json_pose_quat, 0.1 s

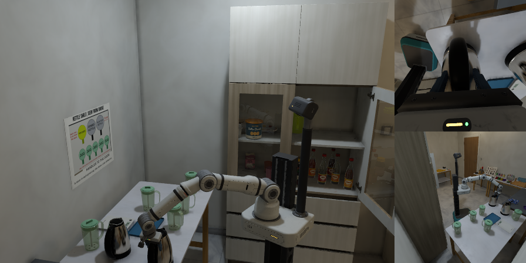R 603 -382 158, -35 -14 -93, 38 -93 0, 60. Base. Camera 1633 817 1255, -73 -63 -27, -65 76 -1
{"arm": {"position": [0.603, -0.382, 0.158], "rotation": [0.038, 0.963, 0.188, -0.189], "gripper": 0.060}, "base": [0.000, 0.000, 0.000]}

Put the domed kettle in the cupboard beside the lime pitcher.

{"arm": {"position": [0.602, -0.382, 0.157], "rotation": [0.037, 0.963, 0.186, -0.189], "gripper": 0.059}}
